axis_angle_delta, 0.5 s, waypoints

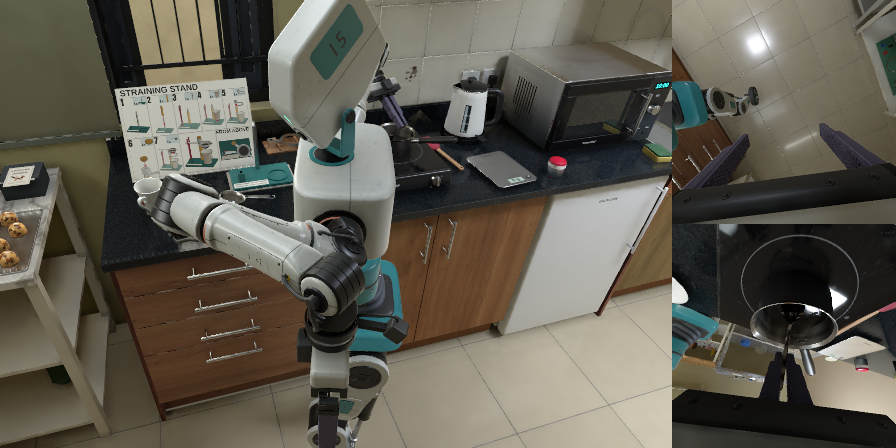R -163 -625 1077, -51 60 -61, -75 -66 -1, 9. L 55 520 1173, 0 0 -100, 0 100 0, 128. Base. Camera 55 937 1850, 0 -79 -62, -100 -2 3

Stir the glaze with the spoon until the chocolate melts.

right position: -1.9 4.1 0.0; rotation: 0.08 -0.67 -0.74 0.4; gripper: 0.0
left position: 0.0 0.0 0.0
base: 0.0 0.0 0.0
